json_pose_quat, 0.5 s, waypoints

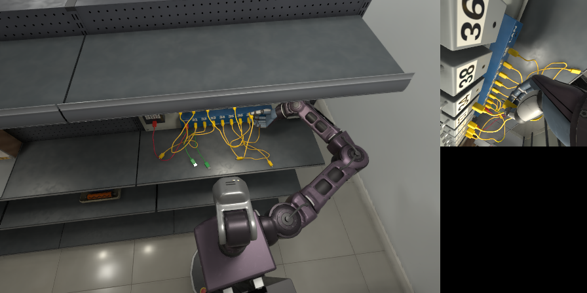R 526 -254 1248, 41 91 -8, -2 -8 -100, 9, tips 13 28 104, 18 51 105, 4 49 106, -10 44 102, -23 45 92. Base. Camera -5 39 2001, 48 -13 -87, -28 -96 -1
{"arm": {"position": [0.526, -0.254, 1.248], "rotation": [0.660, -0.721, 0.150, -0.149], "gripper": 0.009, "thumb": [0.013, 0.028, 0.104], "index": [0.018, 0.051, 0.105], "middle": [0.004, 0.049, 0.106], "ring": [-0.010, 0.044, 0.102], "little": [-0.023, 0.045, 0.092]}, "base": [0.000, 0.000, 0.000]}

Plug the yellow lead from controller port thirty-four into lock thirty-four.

{"arm": {"position": [0.542, -0.255, 1.249], "rotation": [0.660, -0.720, 0.140, -0.162], "gripper": 0.000, "thumb": [0.014, 0.041, 0.099], "index": [0.017, 0.044, 0.103], "middle": [0.004, 0.041, 0.103]}}
